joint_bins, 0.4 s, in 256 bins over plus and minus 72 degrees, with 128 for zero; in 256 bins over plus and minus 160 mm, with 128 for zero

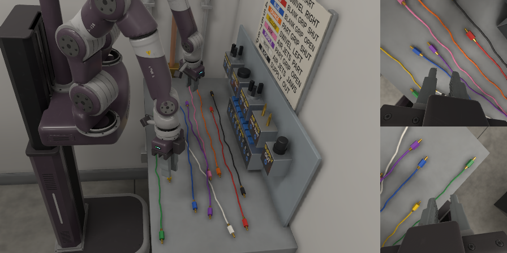R joints 28 -7 35 131 -29 15 38, 267 -328 170, 7 -17 -98, -62 -78 9, 24. L joints -16 21 19 116 -33 24 82, 401 142 143, 11 19 -97, 59 -80 -9, 25. Torso joints 784. Base. Camera 175 -955 888, 16 74 -65, 99 -13 9

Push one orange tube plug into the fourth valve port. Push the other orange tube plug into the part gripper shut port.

91 133 159 90 101 142 216 66 143 131 141 117 96 128 169 68 128 128 128 128
